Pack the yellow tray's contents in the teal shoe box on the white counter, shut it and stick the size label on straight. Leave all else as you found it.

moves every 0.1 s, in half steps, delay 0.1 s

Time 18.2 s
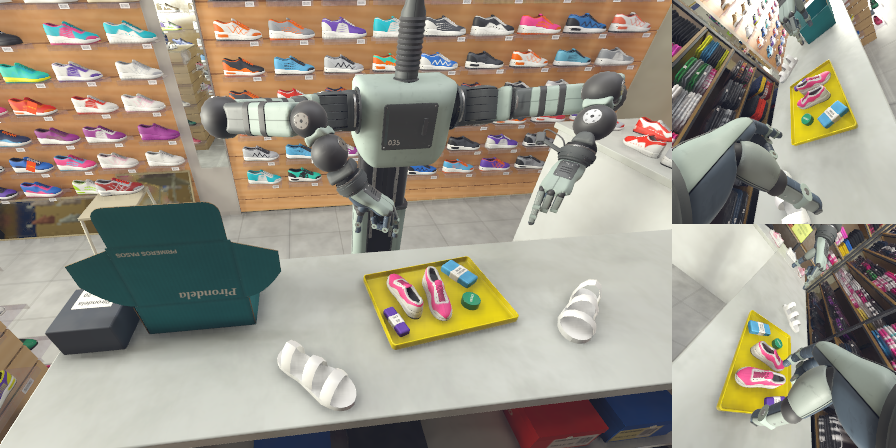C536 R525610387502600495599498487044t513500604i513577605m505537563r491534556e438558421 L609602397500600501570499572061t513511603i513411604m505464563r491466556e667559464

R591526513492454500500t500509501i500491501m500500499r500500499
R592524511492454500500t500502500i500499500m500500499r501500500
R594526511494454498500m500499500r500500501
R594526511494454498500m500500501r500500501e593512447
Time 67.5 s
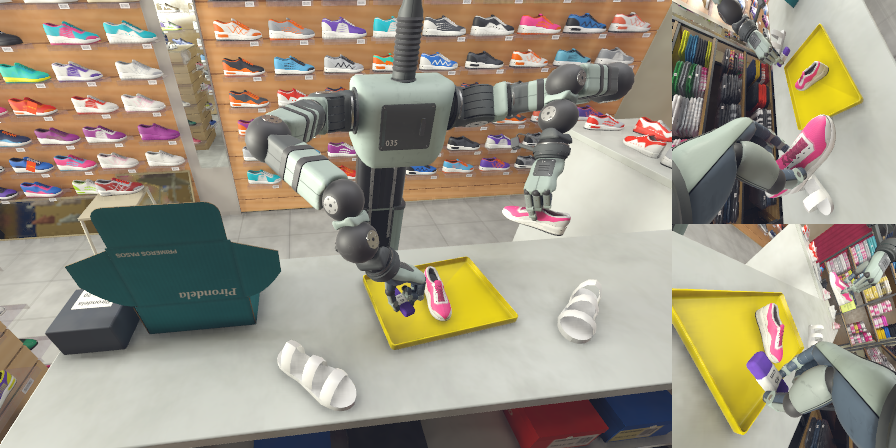C536 R528625355508598479593500536011t513521604i513554605m505536556r492534550e460559403 L607602396530595488566488574015t514481604i513445605m505462553r491464547e661549458

R464448532500530500500e434496533
R454460542500538500500
R450466548500542500500m500501499r500501499
R447468549502544500500
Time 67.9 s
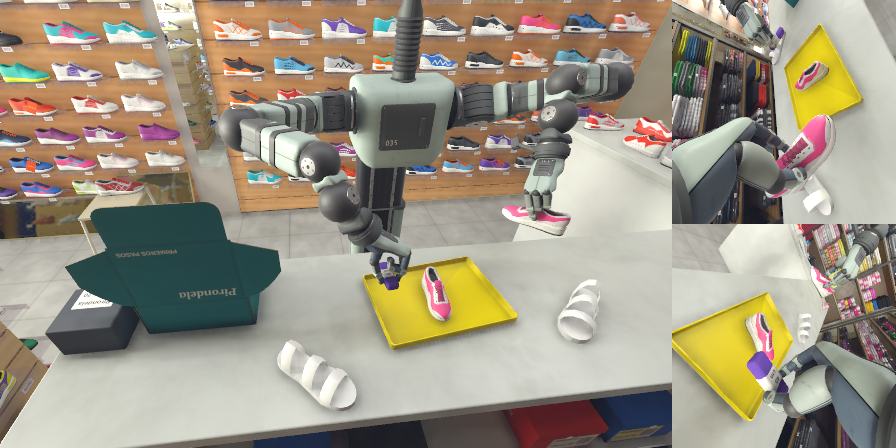C536 R518615363502597477600500510011t513521604i513554605m505537554r492534548e444558413 L606602396530595488566488574015t514481604i513445605m505462553r491464547e661549458

R449470550502544500500
R450470548502546500500m500501499r500501499
R448470547502546500500
R448468547500546500500 Lt499492499i501509498
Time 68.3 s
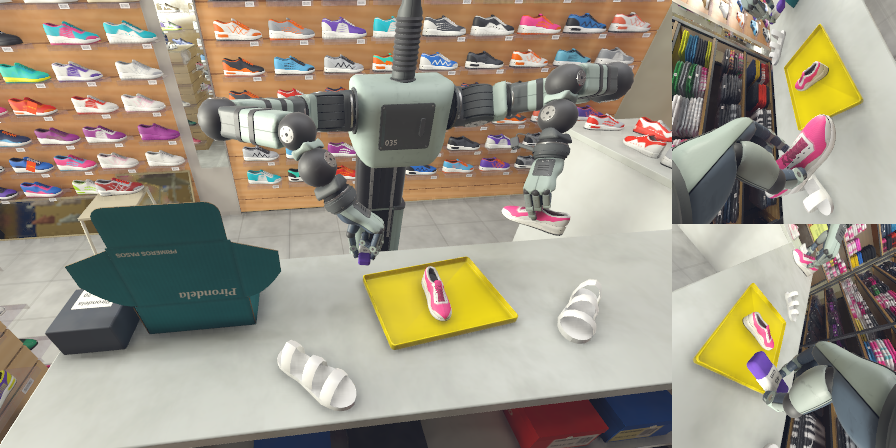C536 R505607375493597478596500471012t513521604i513554605m505538553r492536547e431558426 L606602396530595488566488574015t514481604i513445605m505462553r491464547e661549458

R450470548502544500500
R454474544502540500500
R464478534500532502500
R479486521500520502500
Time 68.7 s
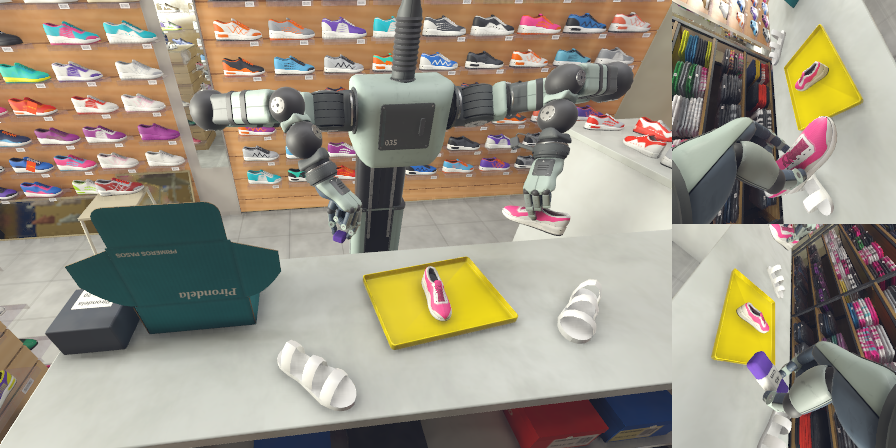C536 R495602383487597480584500446012t513521604i513554605m505538552r492536547e424557437 L606602396530595488566488574016t513482605i513445605m505462553r491464547e661549458

hold
hold
hold
hold
